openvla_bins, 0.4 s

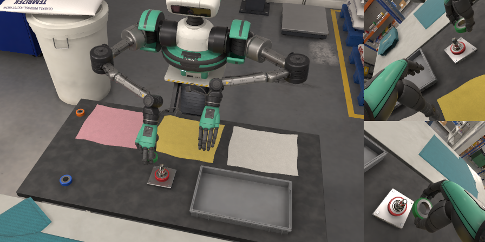R -119 139 1449, -1 74 67, -23 65 -72, 46, tips 15 16 124, 24 76 125, 6 78 125, -10 42 56, -22 41 51. L 91 66 1493, -1 75 67, 24 -65 73, 96, tips 15 12 123, 21 -106 124, 4 -106 125, -13 -107 122, -28 -104 102. Base. Camera 1193, 1 -74 -67

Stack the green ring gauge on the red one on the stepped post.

153 133 122 128 128 128 82 128 128 128 128 128 128 128 128 128 128 128 128 128 128 128 128 128 128 128 128 128 255 128 128 128 128 128 128 128 128 128 128 128 128 128 128 128 128 128 128
